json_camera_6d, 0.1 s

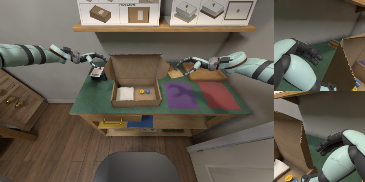R 241 -116 489, -80 50 33, -31 -81 50, 51, tips 13 8 104, 18 71 105, 4 71 105. L -197 -154 523, 80 56 20, -37 73 -57, 50, tips 12 -8 104, 18 -71 105, 3 -70 105. Base. Head 0 43. Camera 536, 0 -62 -79
{"right": {"position": [0.241, -0.116, 0.489], "rotation": [-0.516, -0.296, -0.804, -0.308, -0.812, 0.497], "gripper": 0.051, "thumb": [0.013, 0.008, 0.104], "index": [0.018, 0.071, 0.105], "middle": [0.004, 0.071, 0.105]}, "left": {"position": [-0.197, -0.154, 0.523], "rotation": [0.467, -0.388, -0.795, -0.368, 0.732, -0.573], "gripper": 0.050, "thumb": [0.012, -0.008, 0.104], "index": [0.018, -0.071, 0.105], "middle": [0.003, -0.070, 0.105]}, "base": [0.000, 0.000, 0.000], "head": [-0.002, 0.751]}

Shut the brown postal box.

{"right": {"position": [0.245, -0.129, 0.502], "rotation": [-0.481, -0.355, -0.802, -0.355, -0.757, 0.548], "gripper": 0.051, "thumb": [0.013, 0.007, 0.104], "index": [0.018, 0.070, 0.105], "middle": [0.004, 0.071, 0.105]}, "left": {"position": [-0.197, -0.154, 0.523], "rotation": [0.465, -0.388, -0.796, -0.369, 0.732, -0.573], "gripper": 0.050, "thumb": [0.013, -0.008, 0.104], "index": [0.017, -0.070, 0.105], "middle": [0.003, -0.070, 0.105]}, "base": [0.000, 0.000, 0.000], "head": [-0.003, 0.751]}
